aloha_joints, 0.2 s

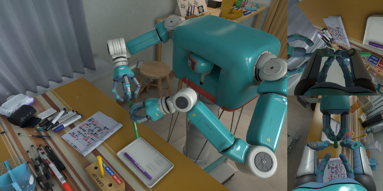R joints 60 35 -32 108 77 -73 84, 489 -25 184, 21 73 -65, 96 -29 -2, 39, tips 0 -26 123, 26 0 123, 0 26 123, -26 0 123. L joints 48 34 -36 120 43 -67 27, 502 35 143, 55 -64 -54, -42 35 -84, 8, tips 0 11 120, 12 0 122, 0 -11 122, -11 0 121. Torso joints 324. Base. Camera 787 529 680, -44 -66 -61, -83 55 0
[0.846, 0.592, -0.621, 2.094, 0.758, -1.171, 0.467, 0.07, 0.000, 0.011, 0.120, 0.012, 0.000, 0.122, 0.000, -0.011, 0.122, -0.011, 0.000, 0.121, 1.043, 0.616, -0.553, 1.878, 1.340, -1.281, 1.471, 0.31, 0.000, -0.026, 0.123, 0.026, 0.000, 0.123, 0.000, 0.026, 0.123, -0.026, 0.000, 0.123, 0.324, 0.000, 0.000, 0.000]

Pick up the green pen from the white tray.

[0.847, 0.593, -0.621, 2.094, 0.759, -1.172, 0.467, 0.00, 0.000, -0.014, 0.100, -0.026, 0.000, 0.084, 0.000, 0.026, 0.084, 0.025, 0.000, 0.084, 1.046, 0.602, -0.564, 1.864, 1.328, -1.274, 1.469, 0.15, 0.000, -0.014, 0.118, 0.009, 0.000, 0.116, 0.000, 0.009, 0.116, -0.009, 0.000, 0.116, 0.324, 0.000, 0.000, 0.000]
